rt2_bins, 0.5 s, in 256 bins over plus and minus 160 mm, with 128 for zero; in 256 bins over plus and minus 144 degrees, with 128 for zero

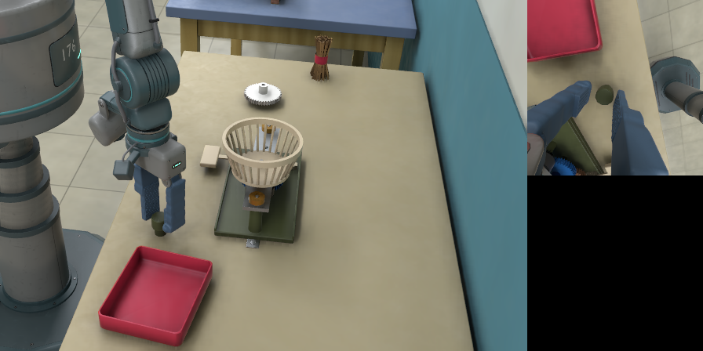R 410 -331 35, 0 0 -100, -83 55 0, 39. Camera 656 -1173 771, -7 80 -60, 99 12 5

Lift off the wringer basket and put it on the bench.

0 152 148 204 127 126 118 146
